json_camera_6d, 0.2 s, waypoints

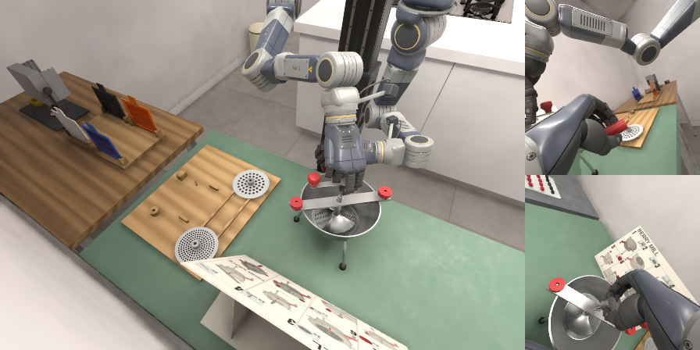R 184 15 611, 6 64 76, 9 76 -65, 16, tips 15 31 124, 23 62 125, 6 62 125, -10 43 56, -22 41 51. L 174 -58 784, -67 26 70, 74 34 58, 17, tips 15 -31 124, 21 -64 125, 4 -63 125, -13 -62 122, -27 -61 109. Base. Camera 710, -5 -65 -76
{"right": {"position": [0.184, 0.015, 0.611], "rotation": [0.994, -0.104, 0.014, 0.088, 0.757, -0.647], "gripper": 0.016, "thumb": [0.015, 0.031, 0.124], "index": [0.023, 0.062, 0.125], "middle": [0.006, 0.062, 0.125], "ring": [-0.010, 0.043, 0.056], "little": [-0.022, 0.041, 0.051]}, "left": {"position": [0.174, -0.058, 0.784], "rotation": [0.086, -0.901, 0.424, 0.739, 0.343, 0.579], "gripper": 0.017, "thumb": [0.015, -0.031, 0.124], "index": [0.021, -0.064, 0.125], "middle": [0.004, -0.063, 0.125], "ring": [-0.013, -0.062, 0.122], "little": [-0.027, -0.061, 0.109]}, "base": [0.000, 0.000, 0.000]}

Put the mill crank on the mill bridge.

{"right": {"position": [0.184, 0.018, 0.614], "rotation": [0.995, -0.104, 0.013, 0.087, 0.756, -0.648], "gripper": 0.001, "thumb": [0.017, 0.047, 0.119], "index": [0.022, 0.054, 0.122], "middle": [0.006, 0.055, 0.122], "ring": [-0.011, 0.044, 0.055], "little": [-0.021, 0.041, 0.051]}, "left": {"position": [0.174, -0.058, 0.785], "rotation": [0.085, -0.902, 0.424, 0.740, 0.342, 0.579], "gripper": 0.002, "thumb": [0.015, -0.042, 0.121], "index": [0.021, -0.058, 0.124], "middle": [0.004, -0.060, 0.124], "ring": [-0.012, -0.059, 0.121], "little": [-0.027, -0.060, 0.109]}, "base": [0.000, 0.000, 0.000]}
